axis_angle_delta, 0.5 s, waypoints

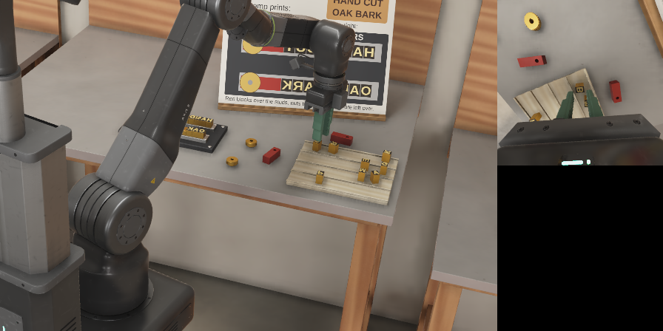R 640 -163 905, 0 0 -100, 100 -9 0, 24. Camera -920 -749 1800, 77 38 -52, 48 -88 7

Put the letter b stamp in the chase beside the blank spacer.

position: -0.1 0.2 -0.4; rotation: -0.79 -0.53 0.31 0.2
